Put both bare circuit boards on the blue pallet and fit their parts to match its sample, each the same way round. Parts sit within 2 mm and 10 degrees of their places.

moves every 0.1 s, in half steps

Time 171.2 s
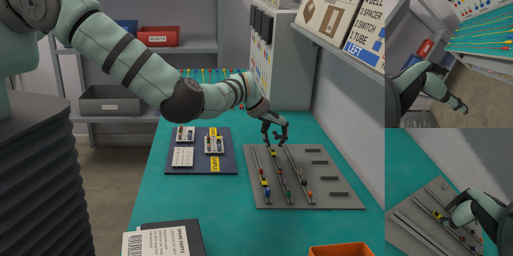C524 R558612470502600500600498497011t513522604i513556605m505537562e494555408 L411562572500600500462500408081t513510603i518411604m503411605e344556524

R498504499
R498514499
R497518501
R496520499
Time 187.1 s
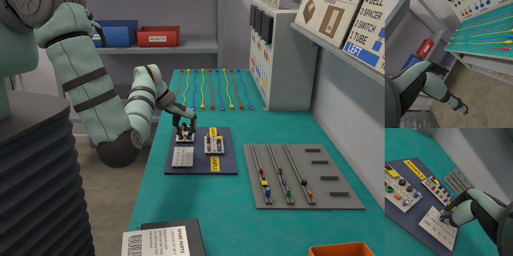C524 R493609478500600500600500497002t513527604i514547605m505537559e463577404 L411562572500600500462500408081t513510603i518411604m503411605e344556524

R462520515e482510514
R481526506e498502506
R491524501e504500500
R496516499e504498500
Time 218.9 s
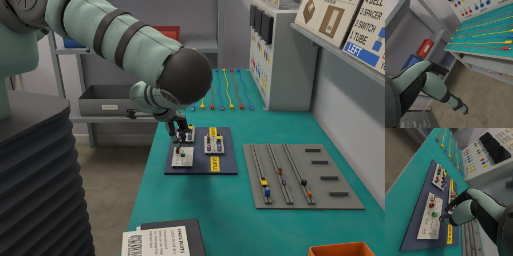C524 R491609468522597493542497591005t513526605i513552606m506537562e497537387 L411562572500600500462500408081t513510603i518411604m503411605e344556524

R492494503489442485500
R492494503490448486500
R494494500494462489500
R496494500498478495500
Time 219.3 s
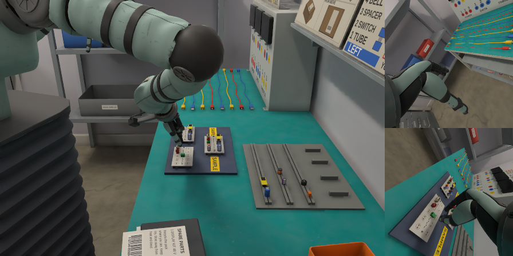C524 R491608469533594497509500600005t513526605i513552606m506537562e502528389 L411562572500600500462500408081t513510603i518411604m503411605e344556524

R497496501499488497500
hold
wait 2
Rt500499499i500502500
Rt500491501i499511502
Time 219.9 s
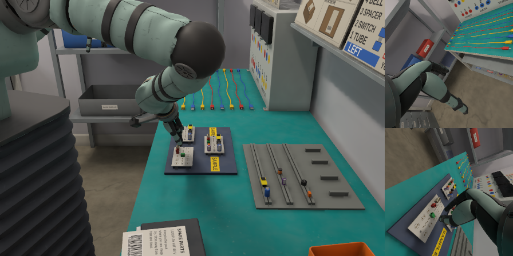C524 R491608469534594498505501600006t513526605i513553606m506537562e502527390 L411562572500600500462500408081t513510603i518411604m503411605e344556524

Rt500478501i499524501
Rt500469500i500531499
Rt500472497i501526496
Rt500482497
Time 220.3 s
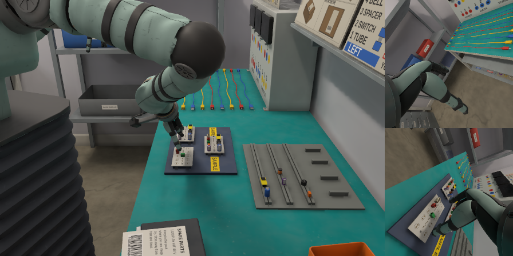C524 R491608469534594498505501600053t513495605i513585605m506537562e502527390 L411562572500600500462500408081t513510603i518411604m503411605e344556524

hold
Ri500504499
hold
hold
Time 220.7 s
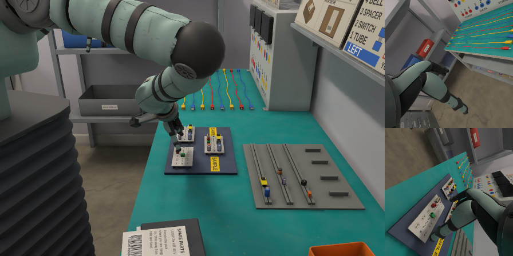C524 R491608469534594498505501600060t513490603i513588604m506537562e502527390 L411562572500600500462500408081t513510603i518411604m503411605e344556524

hold
R498502499t500504501i500496501
R498510499t500508501i500491500
R498522499t500511497i500487494
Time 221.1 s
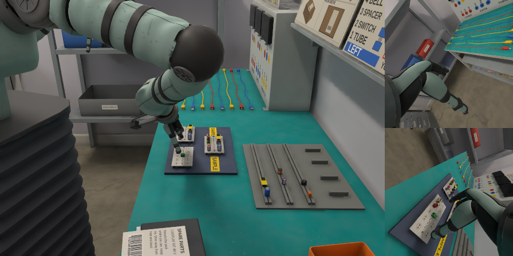C524 R491610469534594498505501600051t513495604i513581605m506537562e502528390 L411562572500600500462500408081t513510603i518411604m503411605e344556524

R499528497t500513490i500486487
R496522499t500512487i500489488
R496514499t500510489i500491492
R498506499t501510494i501490498
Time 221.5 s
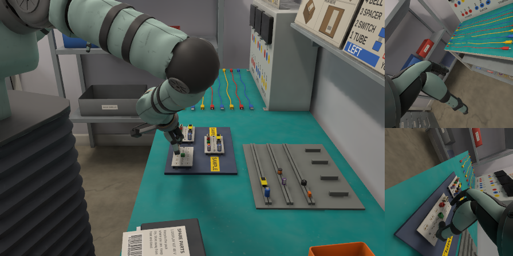C524 R490615469534594498505501600028t513511592i513566592m506537562e500533390 L411562572500600500462500408081t513510603i518411604m503411605e344556524

Rt501510498i501490500
Rt501511499i501495500
Rt501509500i501495500
Rt499498500i500498499
